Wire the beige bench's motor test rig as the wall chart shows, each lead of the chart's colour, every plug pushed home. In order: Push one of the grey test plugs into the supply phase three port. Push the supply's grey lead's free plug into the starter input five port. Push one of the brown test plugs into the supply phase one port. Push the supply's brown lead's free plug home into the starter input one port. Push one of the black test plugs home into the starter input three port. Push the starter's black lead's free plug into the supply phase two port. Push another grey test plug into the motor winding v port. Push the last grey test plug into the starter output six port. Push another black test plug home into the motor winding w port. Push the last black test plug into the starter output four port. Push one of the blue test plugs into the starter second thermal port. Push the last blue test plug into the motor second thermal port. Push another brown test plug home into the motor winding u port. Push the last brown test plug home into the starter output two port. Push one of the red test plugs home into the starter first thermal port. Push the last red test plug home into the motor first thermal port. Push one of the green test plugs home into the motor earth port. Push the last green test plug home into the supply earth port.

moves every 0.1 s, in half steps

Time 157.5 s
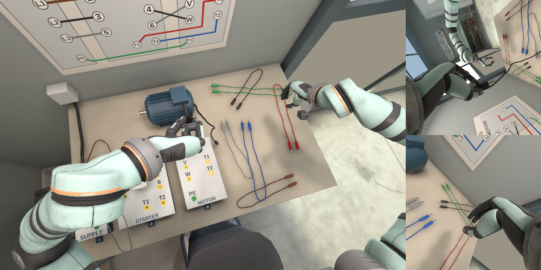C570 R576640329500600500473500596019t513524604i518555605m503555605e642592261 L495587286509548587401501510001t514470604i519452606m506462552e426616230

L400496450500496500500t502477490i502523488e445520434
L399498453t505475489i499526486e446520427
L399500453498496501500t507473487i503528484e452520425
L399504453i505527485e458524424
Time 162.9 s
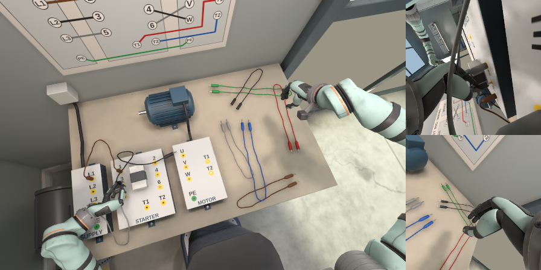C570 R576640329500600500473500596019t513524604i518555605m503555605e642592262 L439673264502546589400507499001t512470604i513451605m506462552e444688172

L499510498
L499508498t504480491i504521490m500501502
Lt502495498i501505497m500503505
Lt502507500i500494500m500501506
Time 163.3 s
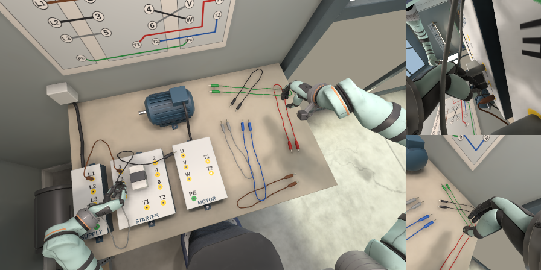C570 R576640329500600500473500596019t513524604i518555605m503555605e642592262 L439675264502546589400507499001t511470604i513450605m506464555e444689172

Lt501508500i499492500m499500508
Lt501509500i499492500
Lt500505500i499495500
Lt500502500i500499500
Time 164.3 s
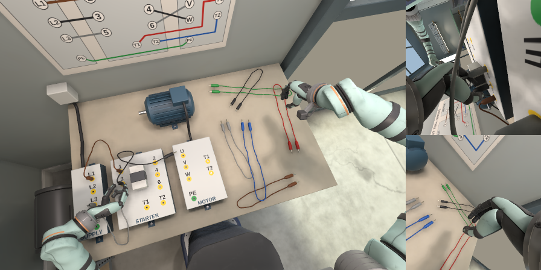C570 R576640330500600500473500596019t513524604i518555605m503555605e642592261 L439673262502547588400507499012t512478604i513443605m505463562e443688169

L501474480466500501500
L501470487455500501500
L500468494449500502500e405412522
L500466500446500500500e411402536
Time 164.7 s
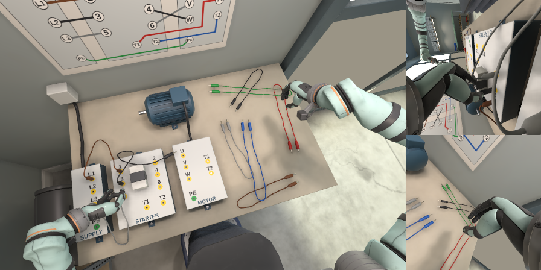C570 R576639329500600500473500596019t513524604i518555605m503555605e642592261 L439668258501573568400505497012t512478604i513443605m505463562e425673170

L502466504444500501500e422394547
L501468508444500501500
L496470512446500500500
L492478518448500500500
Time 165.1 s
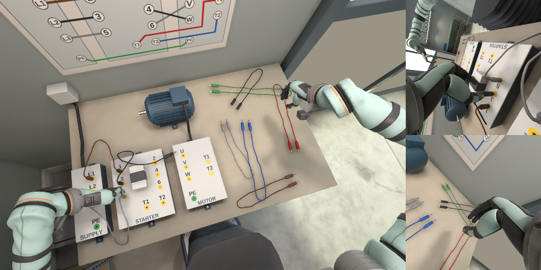C570 R576639329500600500473500596019t513524604i518555605m503555605e642592261 L439663259501595531400502495012t512478604i513443605m505463562e410649181

L490486523451500501500
L487492527461500501500
L487496527474500500500
L493496516487500501500
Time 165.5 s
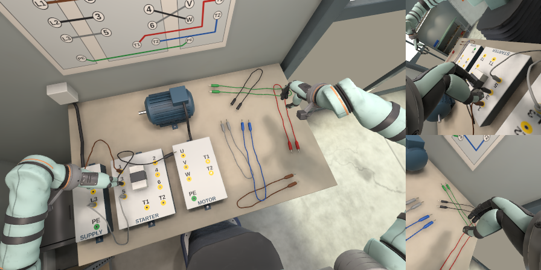C570 R576640330500600500473500596019t513524604i518555605m503555605e642592261 L435661265501600501400501495012t512478604i513443605m505463562e409637196

L499496503
L501498497
hold
hold
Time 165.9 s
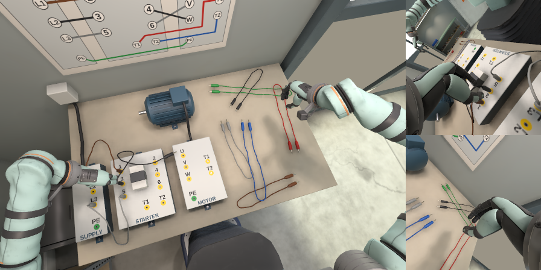C570 R576639329500600500473500596019t513524604i518555605m503555605e642592261 L435661265500600500400500495012t512478604i513443605m505463562e409636197

hold
hold
hold
L503498497
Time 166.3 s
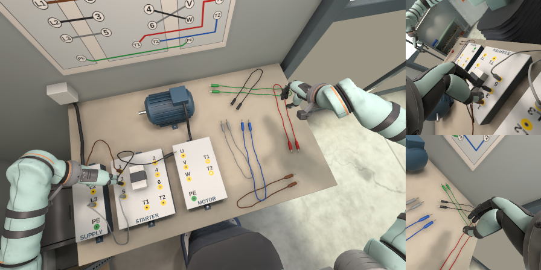C570 R576640329500600500473500596019t513524604i518555605m503555605e642592261 L435661265500600500400500495012t512478604i513443605m505463562e409636197

hold
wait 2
Lt504499501i500497500m500500501
Lt523488498i500483500m500499515
Lt539472488i503458493m498478538
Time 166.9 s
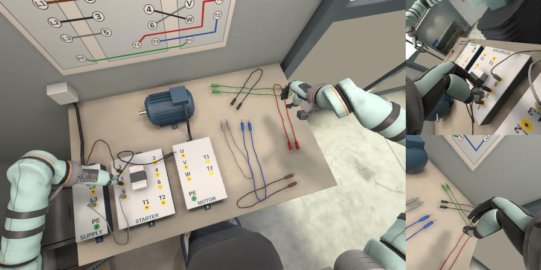C570 R576639329500600500473500596019t513524604i518555605m503555605e642592261 L435662265500600500400500495012t518476605i513439606m505464565e409636197

Lt540457474i504446482m498434538
Lt521450464i507457480m499416515
Lt499457466i508474481m501427487
Lt490473478
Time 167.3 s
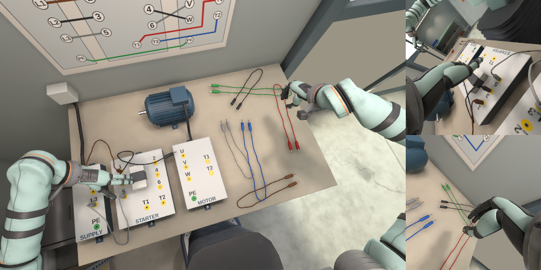C570 R576639329500600500473500596019t513524604i518555605m503555605e642592261 L435662265500600500400500495027t559426571i519385587m503386598e409636197

Lt495490491i503500500m501487489
Lt498502503i499536517m500516511
Lt497514514i496574504m500567515
Lt488522520i495577469m500591484
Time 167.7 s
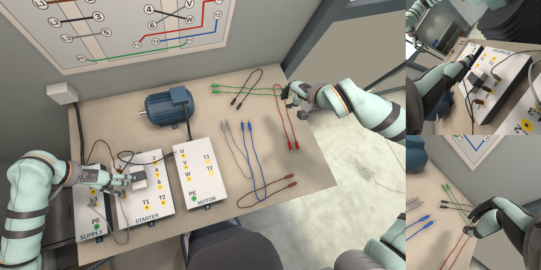C570 R576639329500600500473500596019t513524604i518555605m503555605e642592261 L435662265500600500400500495001t551419568i520416600m504394602e409636197

Lt481525518i497549454m501572453
Lt481519511
hold
Lt494504500i500500496
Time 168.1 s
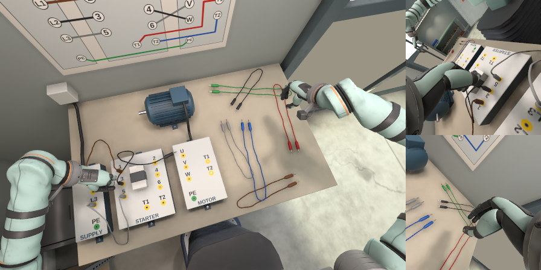C570 R576639329500600500473500596019t513524604i518555605m503555605e642592261 L435662265500600500400500495000t531443586i517465555m505466556e409636197

Lt499502500m500500497
L502510499t500501500
L502530499t500501501
L501542497
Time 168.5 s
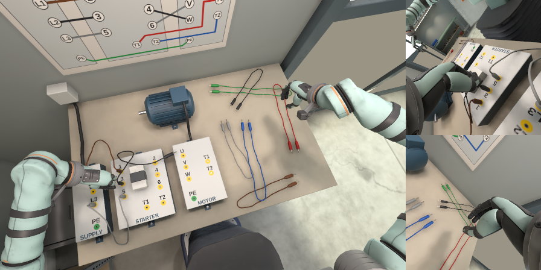C570 R576639329500600500473500596019t513524604i518555605m503555605e642592261 L436665265500600500400500495000t530444586i517465554m505466554e410638197

L501542497
L501538497
L501532497
L501524497
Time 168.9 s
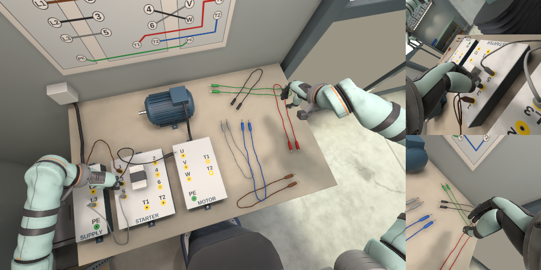C570 R576639329500600500473500596019t513524604i518555605m503555605e642592261 L436674265500600500400500495000t530445586i517465554m505466553e411644196

L500520496e508520503
L498516496
L498516494
L498518494
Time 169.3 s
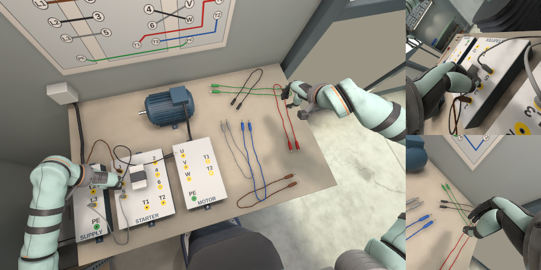C570 R577640330500600500473500596019t513524604i518555605m503555605e642592261 L436677266501600500400501494000t530445586i517465553m505466554e412646196

L496520495
L496526495m499500500
L494530496
L493526499
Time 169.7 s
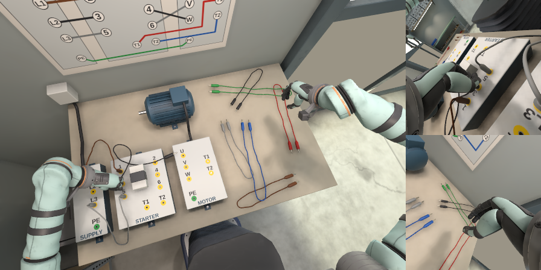C570 R577639329500600500473500596019t513524604i518555605m503555605e642592262 L437678265501600501400501494000t529445586i517465551m504466553e412647196

Lm500501501
Li500500503
hold
hold
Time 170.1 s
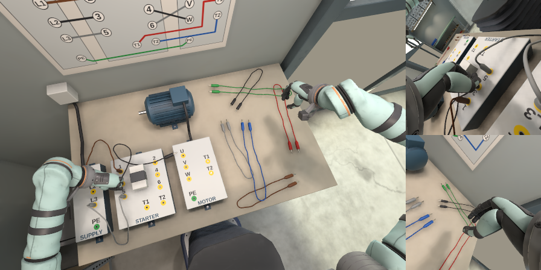C570 R577640329500600500473500596019t513524604i518555605m503555605e642592262 L437678265501600501400501494000t529445586i517464551m504466553e413648196

Li500500504m500500502
hold
Li500500505
Lm501500501
L493526499
L493524503
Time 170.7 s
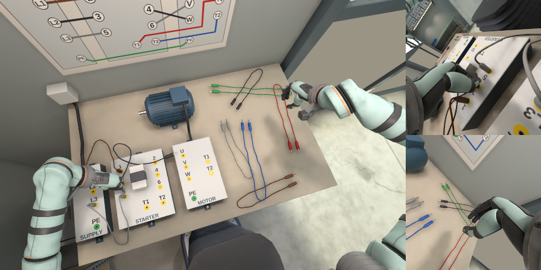C570 R577640329500600500473500596019t513524604i518555605m503555605e642592262 L437679266501600500400501495000t529445586i517464553m505466554e413648196

Li500501504
L492516501
hold
Li500501502m499501499
L494518500
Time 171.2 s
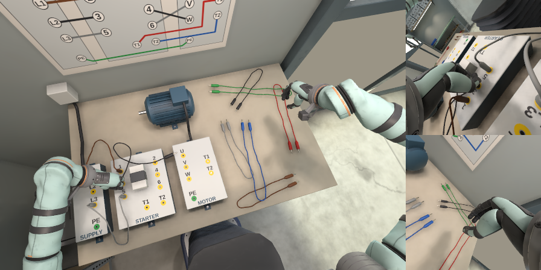C570 R577639329500600500473500596019t513524604i518555605m503555605e642592262 L437679266501600501400501495000t529445586i517465554m505466555e413648197

hold
Li500501502
Li500500501
Lm500501499
L491508499
L491490499
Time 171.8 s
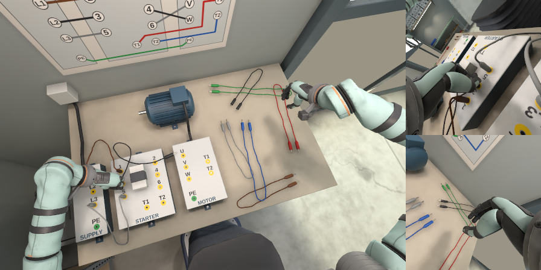C570 R577640329500600500473500596019t513524604i518555605m503555605e642593262 L436679266500600500400500495000t529445586i517465554m505467554e413648197

L492468501
L497444497m499500498
L500428494i500501499m500500499
L502424495i500500499m500499500
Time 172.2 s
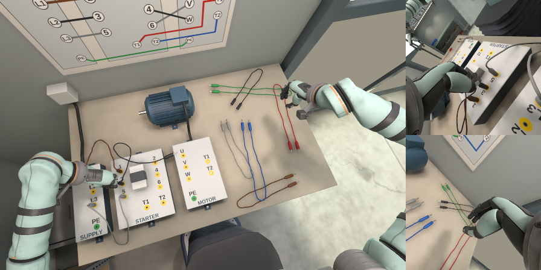C570 R576639329500600500473500596019t513524604i518555605m503555605e642592261 L435667266500600500400500495000t529445586i517465554m504467553e410641197

L503442497
L502474499
hold
hold
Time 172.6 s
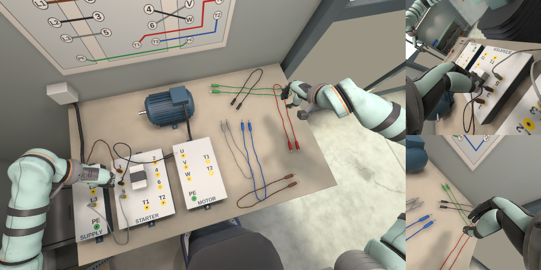C570 R576639330500600500473500596019t513524604i518555605m503555605e642592261 L435662266500600500400500495000t529445586i517465554m504466553e410636198

hold
hold
hold
hold
Lt499501501i500502503
